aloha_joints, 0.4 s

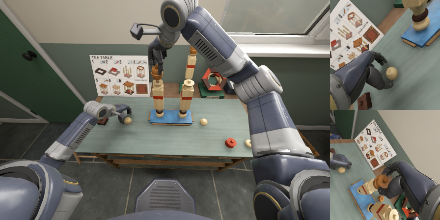R joints 7 96 -58 75 65 -92 32, 543 51 376, 0 0 -100, 87 50 0, 38, tips 16 20 124, 24 73 126, 7 73 125, -10 43 56, -22 41 51. L joints 73 50 -87 101 45 -63 9, 500 261 63, 0 0 -100, -97 26 -1, 62, tips 15 -9 125, 24 -85 125, 6 -85 125, -10 -40 66, -21 -39 59. Torso joints 562. Base. Camera 110 4 637, 62 2 -78, 3 -100 0
[1.279, 0.869, -1.515, 1.767, 0.784, -1.093, 0.165, 0.64, 0.015, -0.009, 0.125, 0.024, -0.085, 0.125, 0.006, -0.085, 0.125, -0.010, -0.040, 0.066, -0.021, -0.039, 0.059, 0.122, 1.675, -1.012, 1.306, 1.137, -1.600, 0.558, 0.40, 0.016, 0.020, 0.124, 0.024, 0.073, 0.126, 0.007, 0.073, 0.125, -0.010, 0.043, 0.056, -0.022, 0.041, 0.051, 0.562, 0.000, 0.000, 0.000]

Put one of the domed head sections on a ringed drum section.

[1.279, 0.833, -1.546, 1.723, 0.751, -1.056, 0.145, 0.54, 0.015, -0.014, 0.125, 0.024, -0.080, 0.125, 0.006, -0.080, 0.125, -0.010, -0.040, 0.065, -0.021, -0.039, 0.059, 0.136, 1.629, -1.027, 1.341, 1.113, -1.573, 0.572, 0.25, 0.018, 0.046, 0.117, 0.023, 0.060, 0.123, 0.006, 0.061, 0.121, -0.011, 0.043, 0.056, -0.022, 0.041, 0.051, 0.562, 0.000, 0.000, 0.000]
